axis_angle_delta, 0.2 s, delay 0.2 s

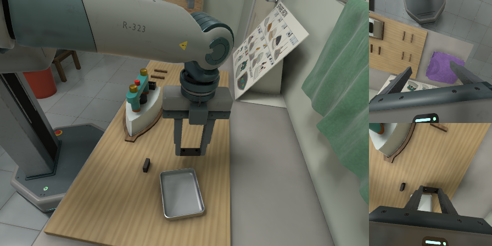R 517 -592 72, 0 0 -100, 97 -23 0, 49. L 660 -13 263, 0 0 -100, 0 100 0, 128. Base. Camera 394 -882 448, 24 69 -68, 96 -28 6

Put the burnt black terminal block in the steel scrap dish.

right position: -3.4 -4.2 0.9; rotation: 0.00 0.01 1.00 52.2; gripper: 3.9
left position: 0.0 -0.1 0.0; rotation: 0.82 0.56 -0.09 0.1
base: 0.0 0.0 0.0
